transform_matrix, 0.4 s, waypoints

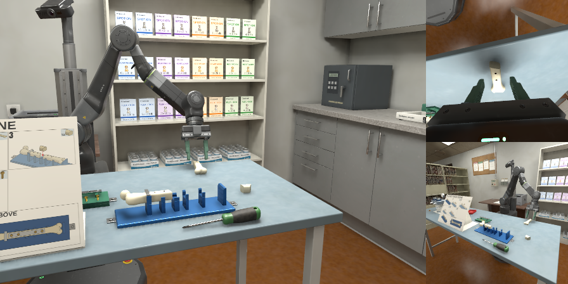R 344 442 897, 43 -6 -90, 15 99 0, 57. Base. Camera 1522 51 1227, -91 35 -21, 36 93 1
matrix: -0.890 0.149 0.431 0.344 0.134 0.989 -0.065 0.442 -0.436 0.000 -0.900 0.897; gripper: 0.057
base: 0.000 0.000 0.000

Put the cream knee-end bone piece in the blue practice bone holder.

matrix: -0.891 0.151 0.429 0.348 0.137 0.989 -0.063 0.440 -0.433 0.002 -0.901 0.882; gripper: 0.053
